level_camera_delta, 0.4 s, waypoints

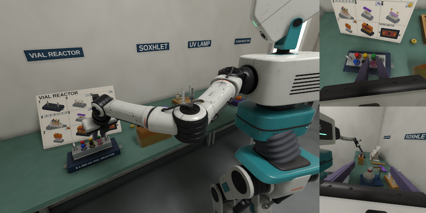R 519 246 1024, -96 7 -28, -28 -3 96, 128. L -309 395 576, -41 79 45, 74 0 68, 24. Base. Camera 1331, -2 41 91, 100 5 0

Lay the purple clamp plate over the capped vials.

R500500500 L535465564499476499540
